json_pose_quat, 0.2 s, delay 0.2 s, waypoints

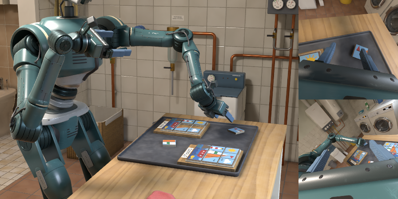R 377 -145 1219, 32 94 -10, 85 -33 -40, 110. L 534 359 864, 16 75 -64, 98 -22 -1, 66. Base. Camera 1295 -1336 1426, -54 80 -26, 83 56 0
{"right": {"position": [0.377, -0.145, 1.219], "rotation": [0.495, -0.679, -0.299, -0.452], "gripper": 0.110}, "left": {"position": [0.534, 0.359, 0.864], "rotation": [0.270, -0.707, -0.565, -0.329], "gripper": 0.066}, "base": [0.000, 0.000, 0.000]}

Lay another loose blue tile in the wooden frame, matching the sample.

{"right": {"position": [0.376, -0.145, 1.218]}, "left": {"position": [0.580, 0.369, 0.858], "rotation": [0.243, -0.747, -0.510, -0.351]}, "base": [0.000, 0.000, -0.001]}
